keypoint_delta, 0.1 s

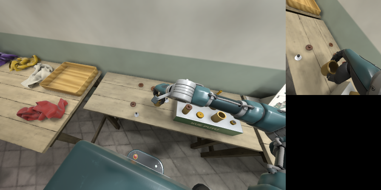R 91 471 300, -1 100 0, -37 -1 93, 43, tips 15 17 124, 24 75 126, 7 75 125, -9 40 59, -21 39 54. Base. Camera 619, 0 82 57, 100 0 0

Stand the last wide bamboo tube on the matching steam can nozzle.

R542466488494500512508501486t501518497i499491499m500492498r499501498l500500499 B500500500
